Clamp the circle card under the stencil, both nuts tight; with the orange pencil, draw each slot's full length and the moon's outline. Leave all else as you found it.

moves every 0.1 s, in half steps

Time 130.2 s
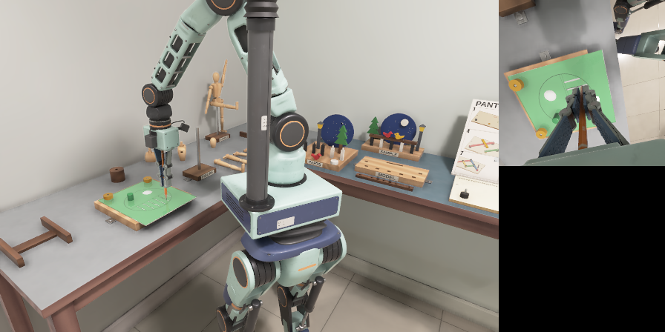C523 R434615484499600500581501441006e488481456

R518504487
R514504491
R510504495
hold
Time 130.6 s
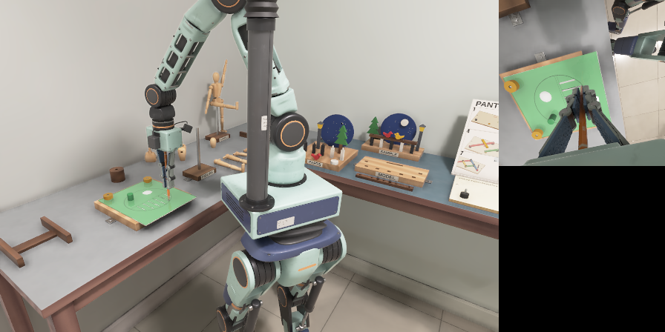C523 R437615482499600500581501441006e490480456

hold
R499496501
R492490509
R481490532
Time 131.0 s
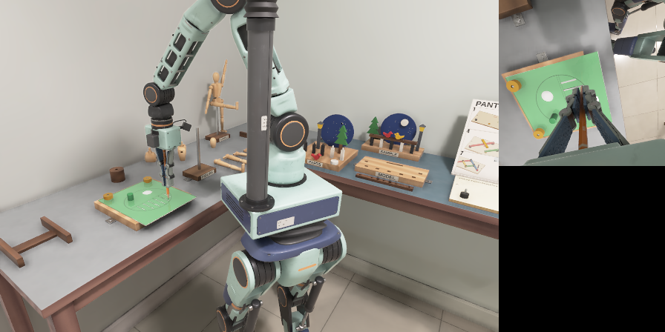C523 R435614484500600500581500441006e490480456

R474494552
R468500552
R468504541
R480508522
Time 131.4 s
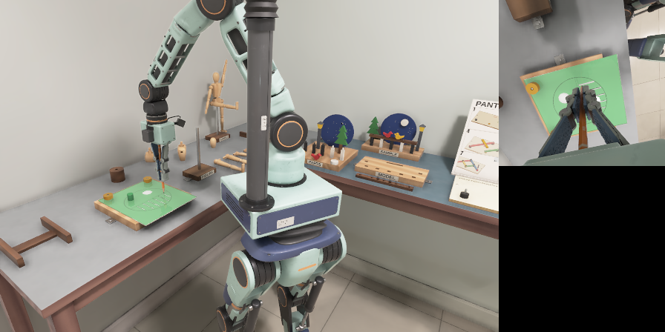C523 R429614494501600499581499441006e483483459

R492508509
R499504507
R499502507
R497504503
